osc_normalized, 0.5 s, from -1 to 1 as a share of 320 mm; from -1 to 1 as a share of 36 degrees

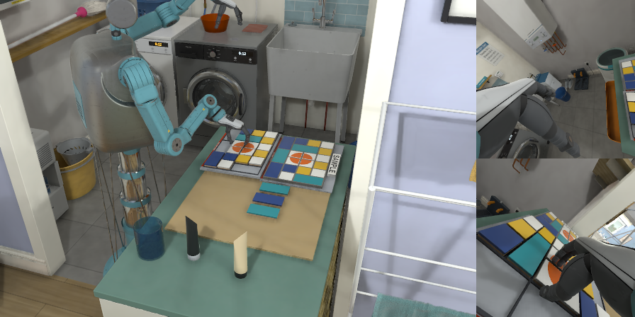R 454 -197 46, 13 -11 -99, 70 -69 17, 54, tips 14 12 124, 22 81 125, 4 82 125. L 538 62 497, 0 0 -100, -100 0 0, 96, tips 15 12 123, 21 -106 124, 4 -106 125. Base. Camera -360 -1849 1084, 38 77 -52, 89 -45 -1

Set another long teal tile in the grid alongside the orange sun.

[-0.036, -0.132, 0.047, 0.021, 0.035, -0.288, -0.33, 0.004, -0.005, 0.000, 0.000, 0.011, 0.000, 0.000, 0.014, 0.000, 0.000, 0.000, 0.000, 0.000, 0.000, 0.000, -1.00, 0.000, 0.000, 0.000, 0.000, 0.000, 0.000, 0.000, 0.000, 0.000, 0.000, 0.000, 0.000]
